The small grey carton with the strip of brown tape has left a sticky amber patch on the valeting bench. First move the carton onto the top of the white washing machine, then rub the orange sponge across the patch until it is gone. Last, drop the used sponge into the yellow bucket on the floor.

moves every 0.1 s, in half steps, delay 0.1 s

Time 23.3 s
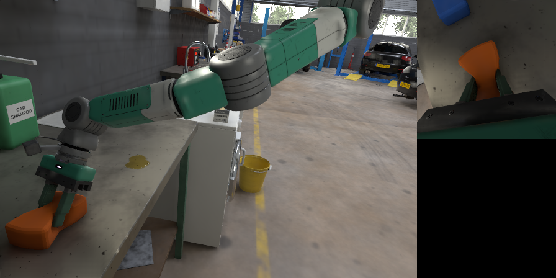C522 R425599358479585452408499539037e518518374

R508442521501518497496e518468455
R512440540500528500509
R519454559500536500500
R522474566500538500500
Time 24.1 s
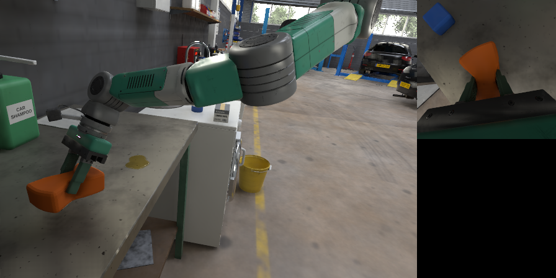C522 R429587371468586460422500563038e525512362

hold
R508500521500508500500
R516500543501516502500
R529502573501526502500
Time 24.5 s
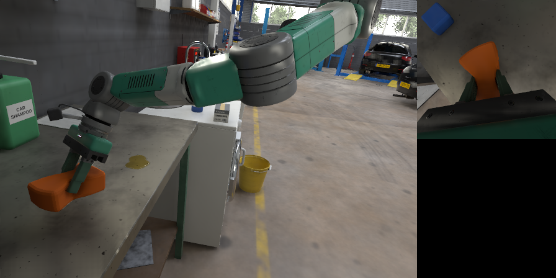C522 R430586373466586461424500565038e525512362

R535502591500534500500
R541502608500540500500
R545502618500542500500
R546502622500542500500
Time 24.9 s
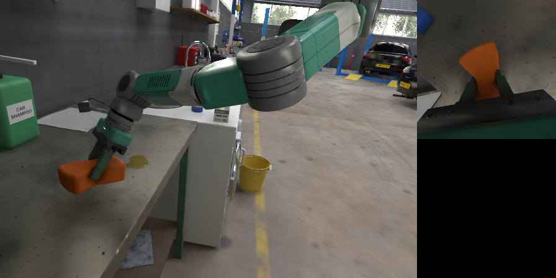C522 R437587391457585469441500581038e528513359

R546502620499544498500
R546502622499544498500e488496509
R546504620502544499500e483496512
R544510614502540499500
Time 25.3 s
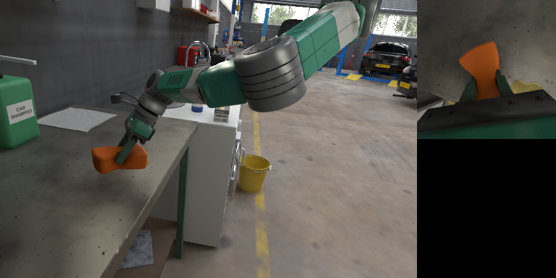C522 R447587417450585484470500595037e527513361

R540518598502536499500
R528530571500526500500
R518538543500516500500
R507530519
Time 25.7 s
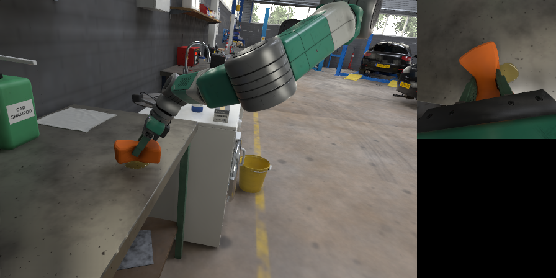C522 R452591432448585493487500599037e524515364

hold
hold
hold
hold
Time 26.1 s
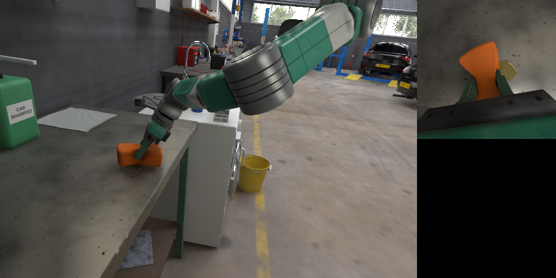C522 R453594433448585494489500599037e524517365

hold
R499500496
hold
hold
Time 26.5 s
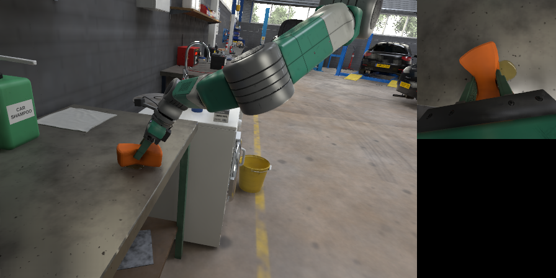C522 R453594433448585494489500599037e524517365

hold
R501512497502502499500
R500524494
R498532494
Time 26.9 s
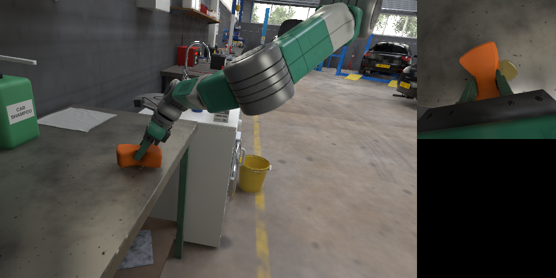C522 R453595432448585495489500599037e524517365

R497530499
R494522500
R489516498
R482510498
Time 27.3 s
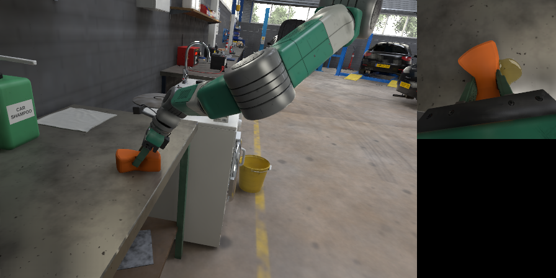C522 R452600432448585495490500599037e525519366

R478506497
R480492499
R486482503
R491474516
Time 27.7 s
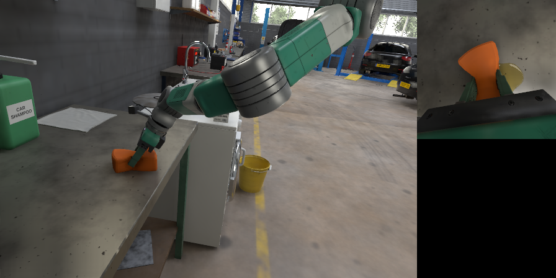C522 R449599432448585495489499599037e524519367

R494474530
R497490539
R499508539
R501522527
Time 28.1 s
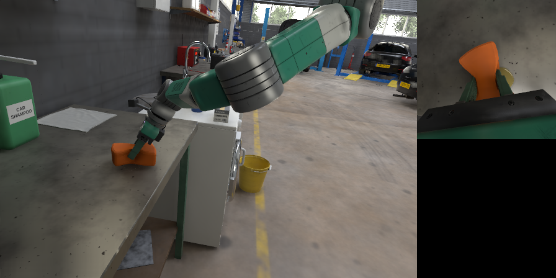C522 R448596437448586495490500599037e521517369

R505524513
R512522504
R518516502
R522512503
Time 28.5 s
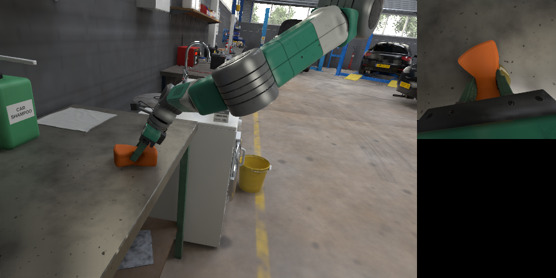C522 R448600440448585495489499599037e520520372

R524506502
R520494503
R515482507
R509474518
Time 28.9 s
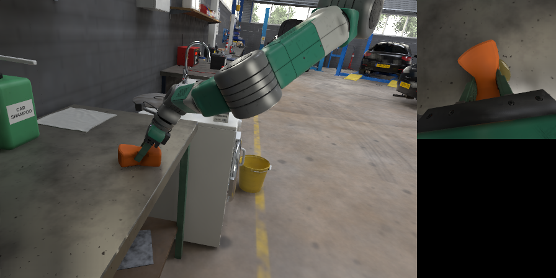C522 R452599441448585495489499599037e521520371

R500474530
R495490538
R495510538
R493522528
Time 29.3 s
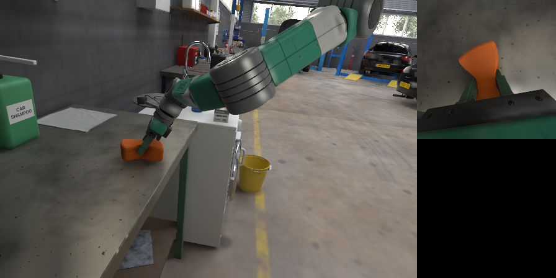C522 R452596446448586495490500599037e519520374

R492526513
R487520500
R487514498
R489510498
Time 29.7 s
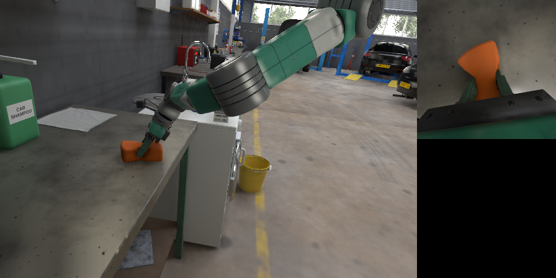C522 R450600448448585495489500599037e517522378

hold
hold
hold
R489508498498500501500
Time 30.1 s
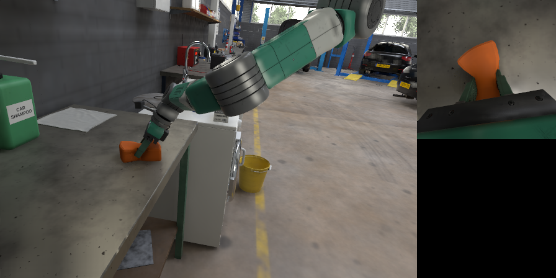C522 R449600448448585495490499599037e517522378

R481510494
R482508481
R492506460
R500506441
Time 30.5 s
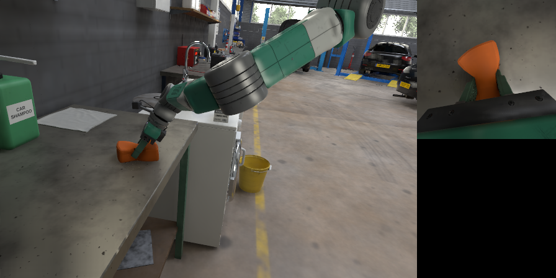C522 R447601447448585495490500599037e516522379

R501508427
R501506421
R503506420
R502506429
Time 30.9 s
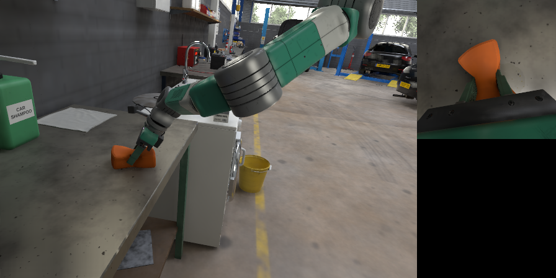C522 R447601433447585495490499599037e522519369

R503506444
R505506479
R507506512
R510506545
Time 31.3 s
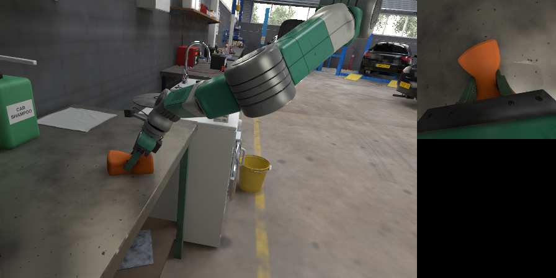C522 R447601428448585495490500599037e524518366

R512506564
R517506577
R517506583
R517504581
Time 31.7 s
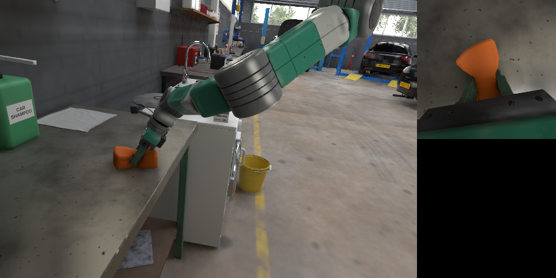C522 R449601438448585494489501599037e521520371

R513504578
R513506565
R510502552
R513482536
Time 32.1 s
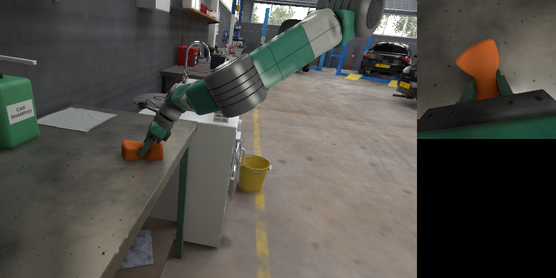C522 R451601452448585494489501599037e516523380

R518458525
R530432525500502500500
R541418532500504500500
R560428548499512498500
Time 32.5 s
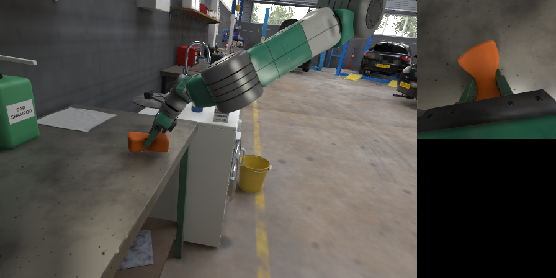C522 R455592457448585495490500600037e515522381

R575448560499520498500
R587466569499524498500
R592476571499524498500e491508527
R592480571499524496500
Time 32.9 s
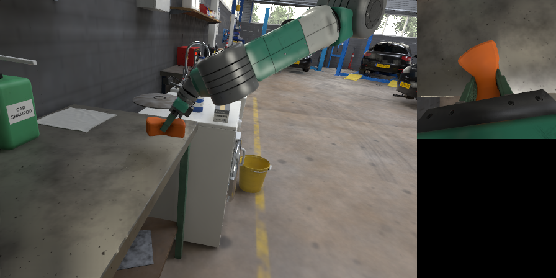C522 R470582469448585501503500600037e512519383

R592482573501526496500
R590482572501526497500
R591484569499524498500
R591482569499524498500
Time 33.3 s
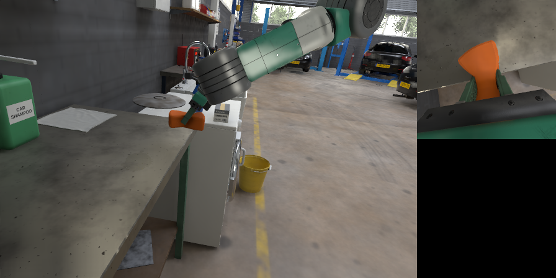C522 R487579482450586510519500598037e510520390

R590482572499524496500
R590482572499524496500
R592482571499524498500
R592482571499524498500
